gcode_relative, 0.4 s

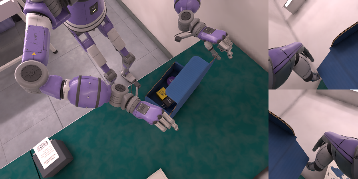R 710 -176 205, 79 15 -59, 58 12 80, 26, tips 15 19 124, 14 75 125, 7 43 74, -10 41 66. L 677 186 205, 80 -1 -59, -59 1 -80, 26, tips 15 -18 124, 15 -75 125, 6 -43 75, -10 -40 66. Base. Camera 745 -299 830, -34 19 -92, 69 72 -10

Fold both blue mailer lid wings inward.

T1 G91 G1 X-11.3 Y8.2 Z0.1 A0.2 B-1.0 C0.4 S25.7
T2 G91 G1 X-9.4 Y-8.8 Z0.0 A-0.1 B-1.2 C0.2 S25.9
